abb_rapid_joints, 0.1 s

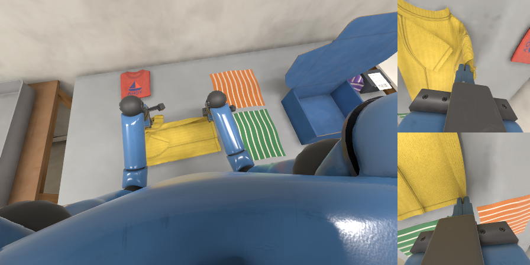R joints -10 2 109 -2 -98 -80, 482 -153 853, 22 0 -98, 98 -1 22, 4. L joints -10 4 116 -2 -108 100, 481 151 906, 22 0 -98, 98 0 22, 2. Torso joints 692. Base. Camera 88 -12 1594, 39 -8 -92, -20 -98 0
T_ROB_R: MoveAbsJ [-10.0,1.7,108.7,-2.0,-97.8,-80.1], vmax, fine, tool0;
T_ROB_R: g_MoveTo 4.4;
T_ROB_L: MoveAbsJ [-10.3,4.4,115.5,-2.2,-107.6,99.6], vmax, fine, tool0;
T_ROB_L: g_MoveTo 2.1;
Set_torso [692.2];
Set_base [0.0,0.0,0.0];

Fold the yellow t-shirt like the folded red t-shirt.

T_ROB_R: MoveAbsJ [-10.4,-1.3,111.7,-2.5,-95.3,-80.2], vmax, fine, tool0;
T_ROB_R: g_MoveTo 4.5;
T_ROB_L: MoveAbsJ [-11.2,0.2,120.3,-2.9,-105.7,100.3], vmax, fine, tool0;
T_ROB_L: g_MoveTo 3.1;
Set_base [-0.1,-0.2,0.0];
